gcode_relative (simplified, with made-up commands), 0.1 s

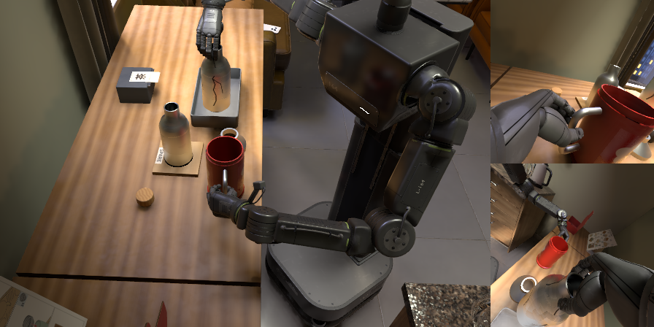R 315 -353 309, 0 2 -100, 68 73 1, 35, tips 13 17 105, 18 64 106, 3 64 106, -10 58 102, -23 59 92. L 479 -55 111, -50 -71 -50, -82 58 0, 12, tips 13 -27 104, 18 -52 105, 3 -51 105, -11 -52 102, -23 -54 91. Base. Camera 824 533 964, -39 -55 -74, -83 56 2

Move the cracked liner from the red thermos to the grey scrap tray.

T1 G91 G1 X-7.9 Y-15.1 Z-8.1 A-0.1 B-0.1 C-1.2 S19.9
T2 G91 G1 X0.0 Y0.0 Z0.0 A0.0 B0.0 C0.0 S12.1
